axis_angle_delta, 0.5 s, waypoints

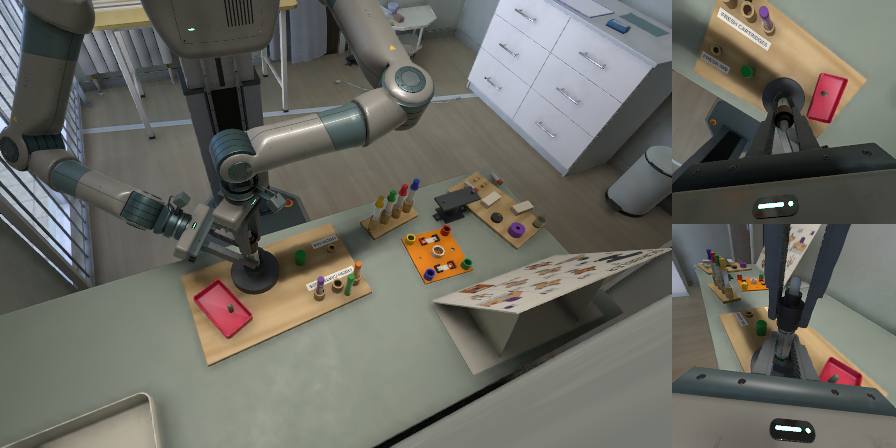R 522 -67 93, 50 77 -41, 84 -54 0, 25. L 520 -71 155, 0 0 -100, 71 -71 0, 31. Base. Camera 992 -122 847, -53 29 -80, 39 92 8

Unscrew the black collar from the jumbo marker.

right position: 0.0 0.0 0.0; rotation: -0.48 -0.17 -0.86 0.9; gripper: 0.0
left position: 0.0 0.0 0.6; rotation: 0.02 -0.01 1.00 25.9; gripper: 0.0
base: -0.1 0.0 0.0
